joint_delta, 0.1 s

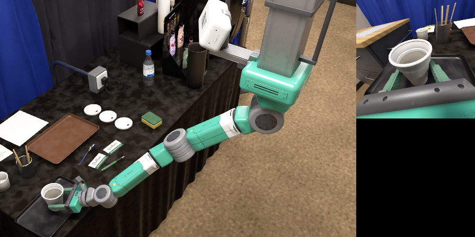R joints -17 54 -88 39 -31 -37 -71, 635 454 51, 88 37 -30, 39 -92 0, 67. Torso joints 176. Base. Camera -218 1018 1279, 37 -67 -65, -86 -52 4

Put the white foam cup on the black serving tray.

R499499500497501503501498 B500500500
